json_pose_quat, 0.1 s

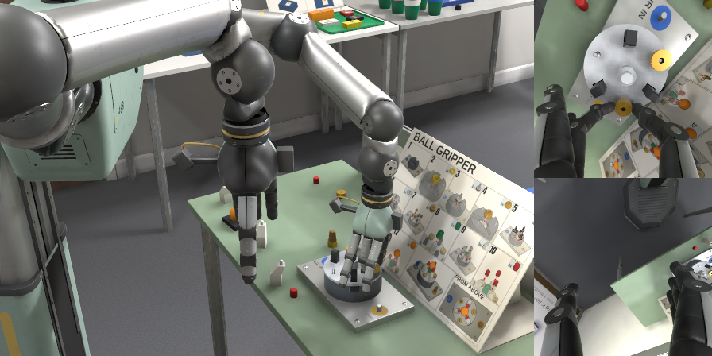R 361 -303 395, 0 0 -100, 0 100 0, 126, tips 0 -75 145, 23 74 147, 0 74 147, -23 74 147. L 563 80 84, -1 1 -100, 52 86 0, 21, tips 0 21 145, 23 -88 140, 0 -18 147, -23 -78 144. Base. Camera 440 -1092 897, -6 88 -46, 100 5 -4
{"right": {"position": [0.361, -0.303, 0.395], "rotation": [0.001, 0.000, -1.000, -0.001], "gripper": 0.126, "thumb": [0.000, -0.075, 0.145], "index": [0.023, 0.074, 0.147], "middle": [0.000, 0.074, 0.147], "ring": [-0.023, 0.074, 0.147]}, "left": {"position": [0.563, 0.080, 0.084], "rotation": [0.007, -0.267, -0.964, -0.003], "gripper": 0.021, "thumb": [0.000, 0.021, 0.145], "index": [0.023, -0.088, 0.140], "middle": [0.000, -0.018, 0.147], "ring": [-0.023, -0.078, 0.144]}, "base": [0.000, 0.000, 0.000]}

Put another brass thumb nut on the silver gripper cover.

{"left": {"gripper": 0.025, "thumb": [0.000, 0.024, 0.145], "index": [0.023, -0.089, 0.140], "middle": [0.000, -0.020, 0.147], "ring": [-0.023, -0.079, 0.144]}}
